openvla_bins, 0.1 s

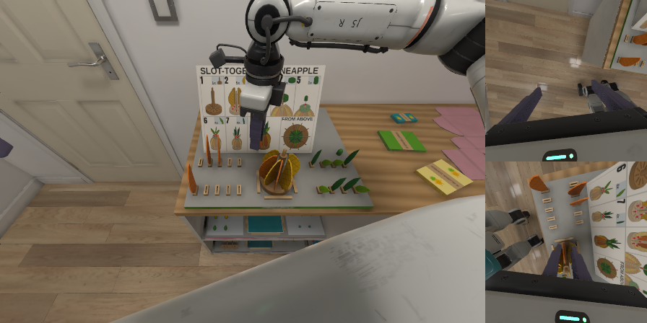R 37 -55 455, 0 62 79, 32 -74 58, 25. L -452 -5 258, 0 61 79, 95 -24 19, 128. Base. Head -18 52. Camera 531, 0 -61 -79

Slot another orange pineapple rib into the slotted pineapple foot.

113 122 133 129 153 160 50 128 128 128 128 128 128 255 128 128 128 128 128
